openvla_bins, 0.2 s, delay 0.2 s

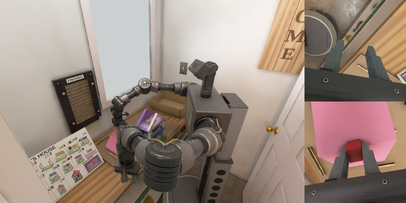R -265 246 1209, 1 88 47, 82 26 -51, 24. L -113 386 722, 1 88 48, -98 -9 17, 40. Base. Camera 924, -1 -88 -48

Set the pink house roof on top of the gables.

128 115 121 128 128 128 32 128 128 128 128 128 128 93 128 128 128
